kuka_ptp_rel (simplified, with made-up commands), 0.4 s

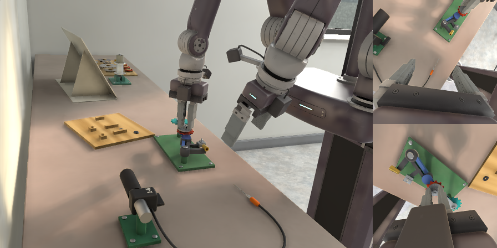R joints -8 16 37 109 0 17 -39, 368 -147 82, 1 0 -100, 73 -68 1, 18. L joints 8 -1 39 115 48 36 68, 350 132 171, 8 -42 -90, -90 -43 13, 94. Torso joints 752. Base. Camera 718 709 419, -36 -87 -34, -93 35 7

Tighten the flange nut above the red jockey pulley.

R: PTP_REL {A1 0.19, A2 0.13, A3 0.09, A4 -0.19, A5 0.93, A6 0.09, A7 -47.38}
L: PTP_REL {A1 -0.02, A2 0.06, A3 -0.01, A4 -0.05, A5 -0.02, A6 0.00, A7 0.03}
